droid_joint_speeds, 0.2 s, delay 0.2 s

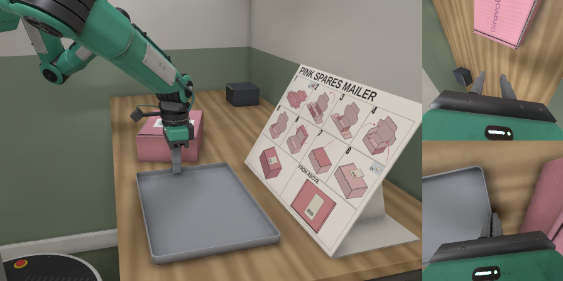R joints 74 18 -116 80 79 -58 52, 570 -69 22, -1 0 -100, -30 95 0, 3. L joints -3 27 -15 134 -1 -101 117, 456 308 182, 48 27 -83, -86 -1 -50, 35. Torso joints 787. Base. Camera 697 -945 436, -4 93 -36, 100 4 0

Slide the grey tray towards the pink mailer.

[0.00, 0.00, 0.00, 0.00, 0.00, 0.00, 0.00, 0.80, 0.00, 0.00, 0.00, 0.00, 0.00, 0.00, 0.00, 0.68, 0.000, 0.000, 0.000, 0.00]
